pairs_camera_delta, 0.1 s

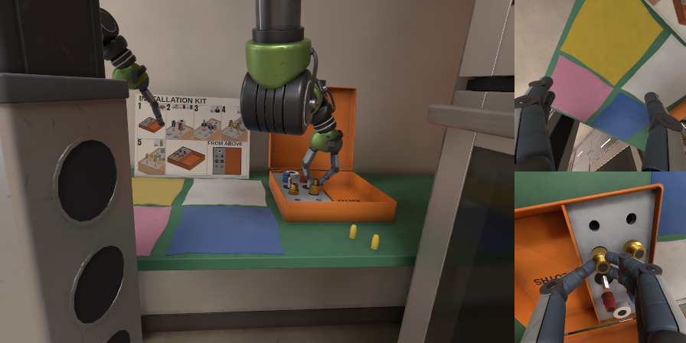R 172 23 858, -17 94 29, -99 -15 -8, 11, tips 0 -14 145, 12 15 146, -12 14 147. L -341 -138 822, -5 96 28, 82 -11 55, 126, tips 0 75 145, 12 -74 147, -12 -74 147. Base. Camera 343, 5 -96 -27

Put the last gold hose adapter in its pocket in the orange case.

R: position x=+0 y=+5 z=+1 grip=-11 thumb thumb_x=+0 thumb_y=+10 thumb_z=-3 index index_x=+0 index_y=-9 index_z=-4 middle middle_x=+0 middle_y=-9 middle_z=-4 | L: position x=+0 y=+0 z=+0 | base forward=+0 left=+0 turn_left=+0.0
